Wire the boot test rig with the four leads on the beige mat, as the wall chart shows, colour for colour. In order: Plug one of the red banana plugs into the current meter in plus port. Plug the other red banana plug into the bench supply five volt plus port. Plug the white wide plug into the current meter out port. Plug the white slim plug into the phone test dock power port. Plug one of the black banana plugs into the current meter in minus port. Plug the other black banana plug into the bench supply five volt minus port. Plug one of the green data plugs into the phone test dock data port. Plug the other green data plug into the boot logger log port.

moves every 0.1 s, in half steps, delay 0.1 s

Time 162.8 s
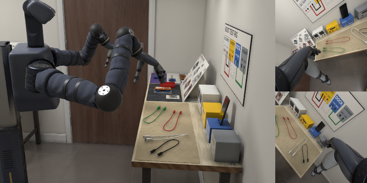C517 R512585560500600500597500524096t515488623i521606624m504606625r487607622l472604602e475580488 L472591660500600500403500476096t515512623i521394624m504394625r487393622l472396602e419591711

hold
R500496500 L500496500
R500486500e500486500 L500486500e500486500
R500474500e500472500 L500474500e500472500
R498462500e500464500 L498462500e502464500
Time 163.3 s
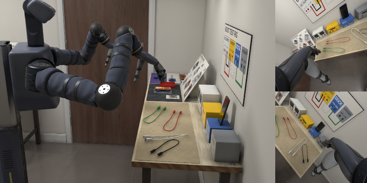C517 R513582560500600500597500524096t515488623i521606624m504606625r487607622l472604602e476577488 L473588660500600500403500476096t515512623i521394624m504394625r487393622l472396602e419588711

R498456500e502462504 L498456500e504462498
R500452500e502458504 L500452500e504456498
R500454500e500456502 L500454500e502454500
R500462500e500462498 L500464500e500462500
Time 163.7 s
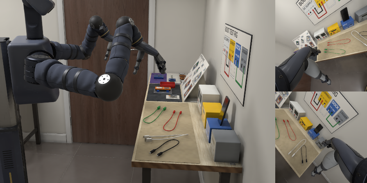C517 R512573560500600500597500524096t515488623i521606624m504606625r487607622l472604602e476571488 L472579660500600500403500476096t515512623i521394624m504394625r487393622l472396602e419582711

R500466500e500466498 L500468500e500468500
R500468500e500468500 L500466500e500468500
R500466500e500466500 L500464500e500464500
R498466500e500464500 L500464500e500464500
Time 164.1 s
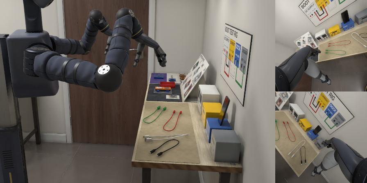C517 R513566560500600500597500524096t515488623i521606624m504606625r487607622l472604602e476563488 L472571660500600500403500476096t515512623i521394624m504394625r487393622l472396602e419574711

R498464500e500466500 L500466500e500466500
R500464500e500466500 L500466500e500466500
R500466500e500466500 L500466498e500466500
R500466500e498464498 L500464500e498464500
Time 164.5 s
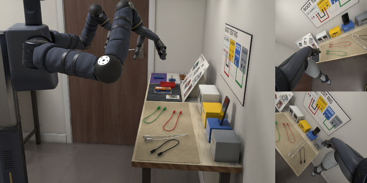C517 R512558560500600500597500524096t515488623i521606624m504606625r487607622l472604602e476555488 L472564660500600500403500476096t515512623i521394624m504394625r487393622l472396602e419566711

R500460500e500458500 L498458500e498458500
R500456500e500456500 L498456500e498456500
R498458500e500458498 L498460500e498458500
R500468500e498464496 L500470500e494464503
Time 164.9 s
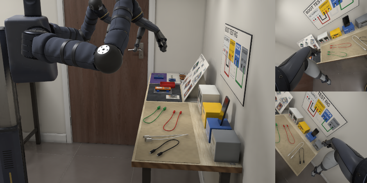C517 R512549560500600500597500524096t515488623i521606624m504606625r487607622l472604602e476547488 L472555660500600500403500476096t515512623i521394624m504394625r487393622l472396602e419557711

R500480500e498476496 L500482500e494476503
hold
hold
hold
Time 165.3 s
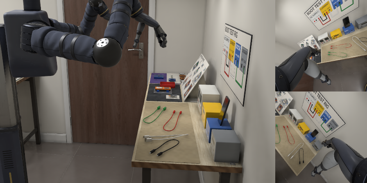C517 R512546560500600500597500524096t515488623i521606624m504606625r487607622l472604602e476541488 L472552660500600500403500476096t515512623i521394624m504394625r487393622l472396602e418552711

hold
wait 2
Li499500500m500513500r500505501
Li497500500m500539491r500528499l501515506
Li495500500m501557468r501560478l505546502
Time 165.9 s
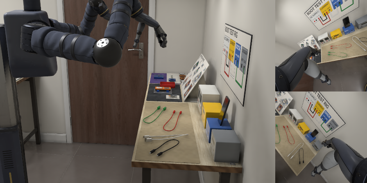C517 R512546560500600500597500524096t515488623i521606624m504606625r487607622l472604602e476542488 L472552660500600500403500476096t515512623i521394624m504396625r487394622l472396602e418552711

Li495500500m502547454r502559452l507563478
Lm502523460r504535447l506548454
Ll504520457
Lm500501492r500500488l500501478
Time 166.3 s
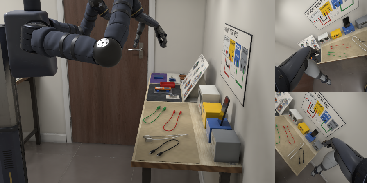C517 R512546560500600500597500524096t515488623i521606624m504606625r487607622l472604602e476542488 L472552660500600500403500476072t515512623i515395624m506456582r490460579l478460584e418552711

Lr500500497l501500496
Lm500500499l501500498
Ri499500500m500493500r500499500 Ll501500498
Ri497500500m500467494r500480501l501492504 Ll500500499
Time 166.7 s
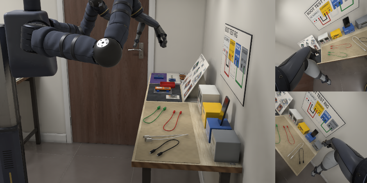C517 R512546560500600500597500524096t515488623i521606624m504606625r487607622l472604602e476542488 L472552660500600500403500476072t515512623i515395624m506456574r490460566l479462561e418552711

Ri495500500m501444473r501448487l503463506 Ll500499499
Ri495500500m502449457r502437457l507439486
Rm501471460r502457447l506446460
Rm501491478r502485460l505472455
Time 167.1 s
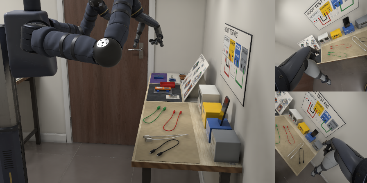C517 R512546560500600500597500524072t515488623i516605624m505545586r489541584l478543590e476542488 L472552660500600500403500476072t515512623i515395624m506456574r490460566l479461560e418552711

Rr501499486l501496473
Rm500500494r500500498l500500491
Rr500500498
R498512500502504500500t500508502i500486502r500500497l500500496 L498510498t500492502i500514502
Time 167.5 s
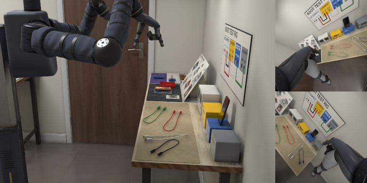C517 R512546560500600500597500524072t515488623i515605624m506544576r490540569l479539563e476542488 L472552660500600500403500476072t515512623i515395624m506456574r490460566l479461560e418552711

R496530502504510500500t500512501i500483498e490500485 L496530496500502498500t500488502i500517502e473500513
R493558507506518501500t500511501i500485496e486506481 L491558493500506498500t500489501i500515501e447494528
R487586511510528501500t500510498i500488486e486528485 L485586489502508498500t500489500i500511500e435506531
R483610514512536501500t500509494i501488485 L481608488500510496500t500491500i500511500e430528521
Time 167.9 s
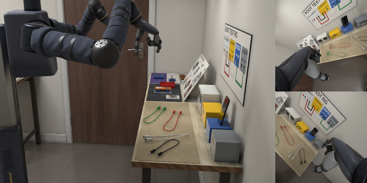C517 R511555561500600504599500514051t515499624i515587621m506544574r490540566l479539560e474542485 L471561659501600500402501478051t515500625i515412626m506456574r490460566l479461560e413552714

R483620514512540501500t500512486i501489488 L480618486500512496500t500490500i500511500
R485622516514540499500t500511484i501490495 L480620486500512496500t500490500i500511500
R484622516514540499500t501511488i501491499 L480622486500510496500t500491500i500512500e438548500
R484620516514540497500t501512494i501495500 L480620486500510496500t500491500i500506500
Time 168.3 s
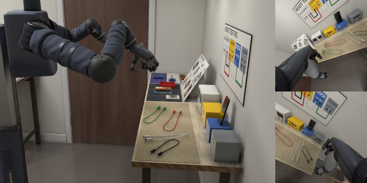C517 R508581565502599513599500485029t516514610i517572608m506544574r490540566l479539560e471554485 L467586656503600500401503486033t515489625i515425626m506456574r490460566l479461560e399560717

R482620516514542497500t501511498i500495500 L480620486502512496500t500491500i500506500
R482622516512542495500i500499500e487568527 L480620486502512496500t500490500i500504500
R484622516512540495500t500500499i501495498m500500499r500501499l500500499 L480622486500510496500t500500499i500503499
R484622516511540493500t500496500i500497500m500500501l501500500 L480616486500510496500t500492498i501511497m500500499r500499499l500500499
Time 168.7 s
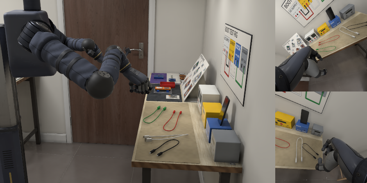C517 R505607569510597521590500456015t517526606i517568608m506544574r490540566l479539560e469569489 L463612653506600501400506495018t515478625i515433626m506456574r490460566l479461560e387568716

R482622516511542491500t500501500 L480608486500510496500t500496500i500501500m500501500r500499500
R484614516511538491500l500500501e474568541 L485586489500508496500t500491499i500506499m500500499r500500499
R485600514509534493500t501504500r500500501e470562539 L489556495t501483495i502514495m500500497r500500498l500500498
R491574511505526493500i500498499e471550531 L496528496500502498500t499500500i499497500m500500501r500500501l500500501
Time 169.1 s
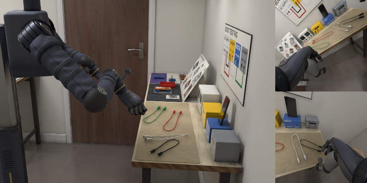C517 R502631572522594524574500433013t517526606i517565608m506543574r490541566l479539560e463585497 L460633651508600500400508501009t515472624i516439624m506457573r490460565l479461559e380575714

R493544507504516496500t501507497i502492496m500500498r500500498l500500498 L500510498i499492502r500500501
R496520502t500502500i500499500m501500500r500499500l501500500 Lt499509503m500500502
Rt500503499i500497499m500500499r500500499l501500499 L500500500
Rt500499502i499504502m500500501r500500501l500500501
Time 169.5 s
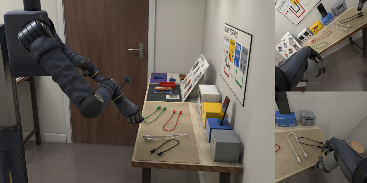C517 R501640573527593524567500425007t518530605i518561607m506543574r490540565l479539559e459592502 L459635650509600500400509502011t515472624i515435625m506457574r490460566l478461560e379576713

Rt500499501
hold
B503500503
B510500510
B522500522
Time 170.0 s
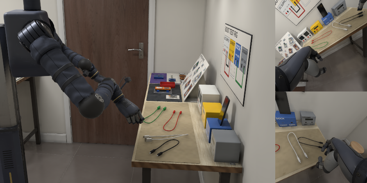C517 R501640574527593524567500426009t518529606i518564608m506543574r490540566l478539560e459592502 L459635651509600500400509502012t515473624i515434625m506457574r490460566l478461560e379577713

B533501534
R509504505 L507504505 B544502544
B552502552
B559503557
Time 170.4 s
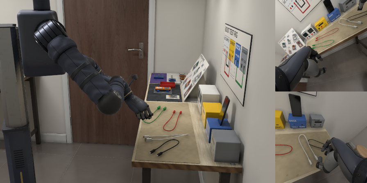C517 R513640589525593527573500432009t518529606i518564608m506543574r490540566l478539560e479592514 L465635662509600501401509492012t515473624i515434625m506457574r490460566l478461560e380576716

R500500502 B563504564
B566504566
B567504565
B566504564
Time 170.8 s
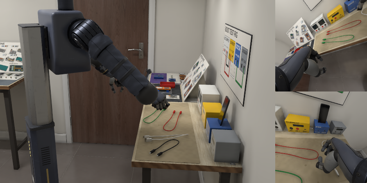C517 R535640623519593531585500447009t518529606i518564608m506543574r490540566l478539560e514592543 L474635686508600503404509474012t515473624i515434625m506457574r490460566l478461560e380576724

B561504561
B555503554
B548502545
B538502537
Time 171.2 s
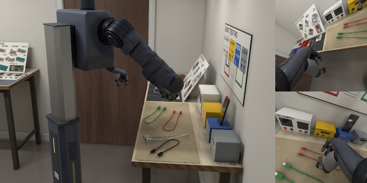C517 R550640661513593533593500463009t518529606i518564608m506543574r490540566l478539560e544592578 L479636711508600504410508457012t515473624i515434625m506457574r490460566l478461560e379576731

B527501528
B516501515
R497498492 L497496494
hold
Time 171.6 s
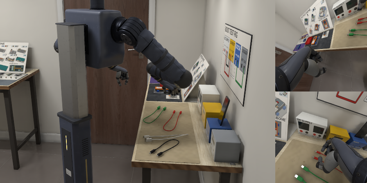C517 R555640679510594534596500471009t518529606i518564608m506543574r490540566l478539560e556592596 L479636724507600504414508450012t515473624i515434625m506457574r490460566l478461560e378576734

hold
hold
hold
R502516502 L517502512500510500500 B500500500
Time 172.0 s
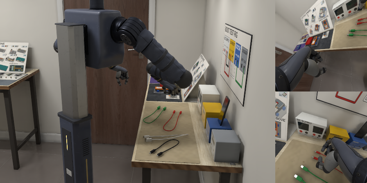C517 R554640678511593534596500471009t518529606i518564608m506543574r490540566l478539560e556592595 L479635723508600505414509450012t515473624i515434625m506457574r490460566l478461560e378576735

R500532496 L536504520500522498500
R499554492 L560506532502536496500
R501570494 L575506543501546494500
R502572496e486514497 L575504545501544494500
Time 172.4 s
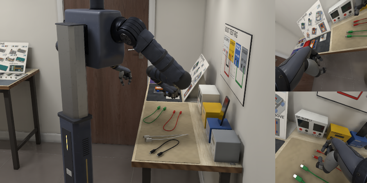C517 R555647678511593534596500471009t518529606i518564608m506543574r490540566l478539560e554594594 L486636727509599504407510464012t515473624i515434625m506457574r490460566l478461560e382576737

R500564496e488512501 L562504540499536494500
R500542496 L539502524500524496500
R500522496 L517498512
L504498502500504498500
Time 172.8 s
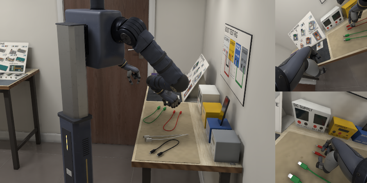C517 R555660677510593534596500471009t518529606i518564608m506543574r490540566l478539560e551597594 L500637735513599501401513489012t515473624i515434625m506457574r490460566l478461560e392573743

hold
L500500500500500500500
R500500500
hold
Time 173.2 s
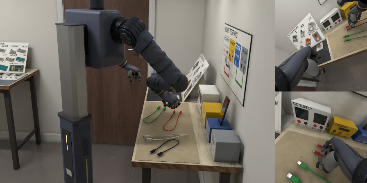C517 R555661677511593534596500471009t518529606i518564608m506543574r490540566l478539560e551597594 L500637735514599501401514491012t515473624i515434625m506457574r490460566l478461560e393572743

R500502498
R504506500
R510512501
R517520504
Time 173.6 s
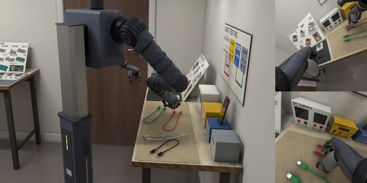C517 R555661677511593534596500471009t518529606i518564608m506543574r490540566l478539560e551597594 L500637735514599501401514491012t515473624i515434625m506457574r490460566l478461560e393573743

R521528504
R517530504
R510528503
R504522502
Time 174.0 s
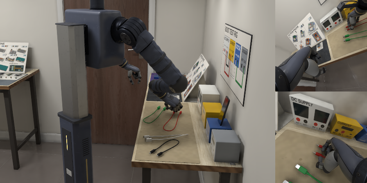C517 R559667677511593534596500471009t518529606i518564608m506543574r490540566l478539560e550598595 L500637735514599501401514491012t515473624i515434625m506457574r490460566l478461560e393573743

R502516500
R500510498
R502510498498502502500
hold
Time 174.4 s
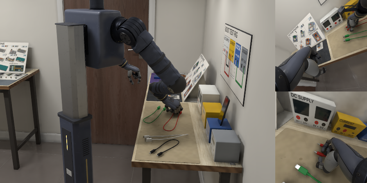C517 R559670678511593535596499471009t518529606i518563607m506543574r490540566l478539560e549599595 L500637735514599501401514491012t515473624i515434625m506457574r490460566l478461560e393573743

hold
hold
hold
hold
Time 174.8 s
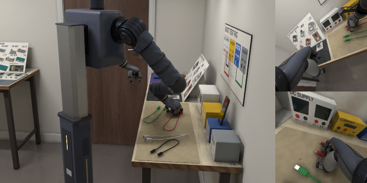C517 R560671678510594534595500470009t518529606i518564608m506543574r490540566l478539560e549599596 L500637735514599501401514491012t515473624i515434625m506457574r490460566l478461560e393573743

hold
Rt500505500i500495500
hold
Ri501495500
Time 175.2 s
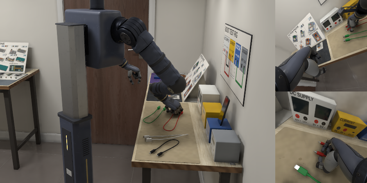C517 R560671678510594534595500470008t518530606i518564608m506543574r490540566l478539560e549599596 L500637735514599501401514491012t515473624i515434625m506457574r490460566l478461560e393573743

Rt500502500i501495500
Ri501495500
Rt500498499i500499499
Rt501503497i501495497m500500498r500500498l501500498
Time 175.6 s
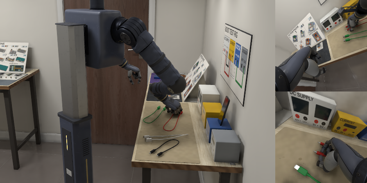C517 R560671678510594534595500470002t518534607i519558608m506543574r490540566l478539560e549599596 L500637735514599501401514491012t515473624i515434625m506457574r490460566l478461560e393573743

Rt501509494i501492494m500500497r500500497
Rt501511494i501490494m500500497l501501497
Rt501510495m500500497r500500497l501500497
Rt501511495i502490495m500500497r500500497
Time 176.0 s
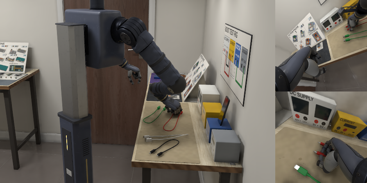C517 R560671678510594534595500470000t518535605i519556606m506543571r490540563l479539558e549599596 L500637735514599501401514491012t515473624i515434625m506457574r490460566l478461560e393573743

Rm500500497r500500497l500500498
Ri502489495m500500497r500500497l500500498
R500496500
R500492500m500500497r500501497l500501498
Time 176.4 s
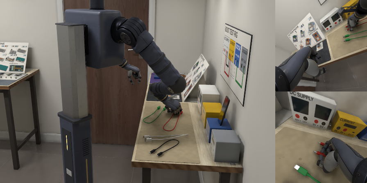C517 R560671678510594534595500470000t518535605i519556607m506543568r490540560l479539555e549599596 L500637735514599501401514491012t515473624i515434625m506457574r490460566l478461560e393573743

R500482498e510490499
R502470496500502500500m500500497l500501498
R504456496502506502500m500501498r499501499
R505442491502510504500
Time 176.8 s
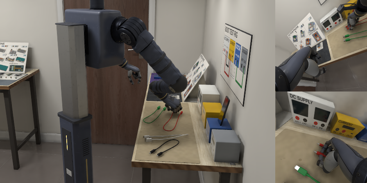C517 R560667677510594534595500470000t518535606i519556608m506543565r491541557l479540552e550598595 L500637735514599501401514491012t515473624i515434625m506457574r490460566l478461560e393572743

R509432487501516508500
R512428483503520510500m500501499r500501499l500501499e521480490
R514438478505528512500
R517458470507538513500
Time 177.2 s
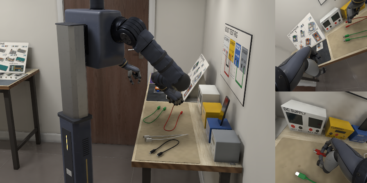C517 R561653675509593534591506460000t518535606i519556608m506545563r490542557l478541552e554594592 L500637735514599501401514491012t515473624i515434625m506457574r490460566l478461560e393573743

R518480462508546517500
R520498456512554519500
R521508454516558518500e489508469
R523512451520560518500e488506465
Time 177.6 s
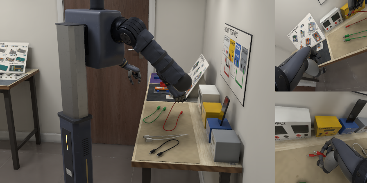C517 R565648667510592538572519433001t518535606i519556608m506545563r490542556l478541551e553595588 L500637735514599501401514491012t515473624i515434625m506457574r490460566l478461560e393573743

R523512453522560516500e476514460
R521512454523560512500e454534458
R519512454523560508500e432546463
R519512454525560506500e418550468
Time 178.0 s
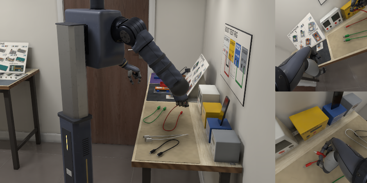C517 R571650658518587546533538414001t518535606i519556608m506545563r490542556l478541551e548598579 L500637735514599501401514491012t515473624i515434625m506457574r490460566l478461560e393572743

R524514457522554504500e413548479
R526520463518544500500e421544492
R529526473514532499500e436534504
R532534483508518497500e457522512
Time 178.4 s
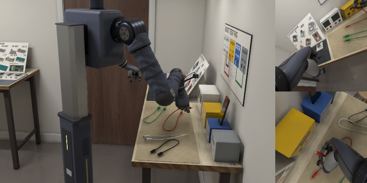C517 R576653649534580549498553415001t518535606i519556608m506545563r490542556l478541551e531609575 L500637735514599501401514491012t515473624i515434625m506457574r490460566l478461560e393572743

R533536491502508498500e472516519
R530534497e478514524
R524524500e482510522
R514514499e485508516
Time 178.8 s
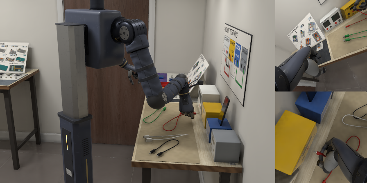C517 R583660646539578549491556418001t518535606i519556608m506545563r490542556l478541551e523613578 L500637735514599501401514491012t515473624i515434625m506457574r490460566l478461560e393573743

R506506499e489506509
hold
hold
hold
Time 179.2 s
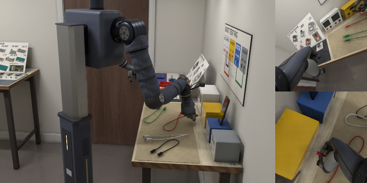C517 R585662646539578549491556418001t518535606i519556608m506545563r490542556l478541551e521614581 L500637735514599501401514491012t515473624i515434625m506457574r490460566l478461560e393573743

R502500500e494502505
R504500498e489504509
R508500497e489504511
R512500497500502500500e491504511
R514500499e493504513
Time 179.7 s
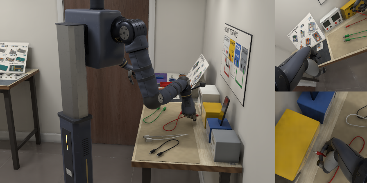C517 R586663646539578549491556418001t518535606i519556608m506545563r490542556l478541551e519614582 L500637735514599501401514491012t515473624i515434625m506457574r490460566l478461560e393572743

R514502499e493504513
R514500499500500498500e495504511
R510500499e493504511
R506500497e491504513
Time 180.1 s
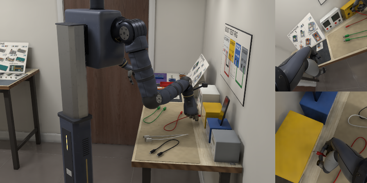C517 R589663645540578548491556418001t518535606i519556608m506545563r490542556l478541551e518615585 L500637735514599501401514491012t515473624i515434625m506457574r490460566l478461560e393573743

Re491502511
R504500500
hold
R502500500t501511495i502489493r500501500
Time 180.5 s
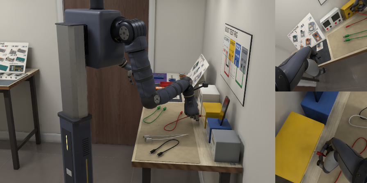C517 R590663645540578548491556418001t518535606i519556608m506545563r490542556l478541551e517616587 L500637735514599501401514491012t515473624i515434625m506457574r490460566l478461560e393572743

hold
hold
hold
R506496503t502513494i497486490
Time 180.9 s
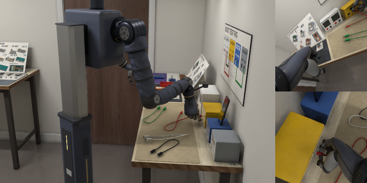C517 R590663645540578548490556418001t518535606i525557609m506545563r490543556l478541551e516616587 L500637735514599501401514491012t515473624i515434625m506457574r490460566l478461560e393572743

R510496503t503514492i497484488
R514496501t504516492i499482488
R514498499
R514500499i503483489
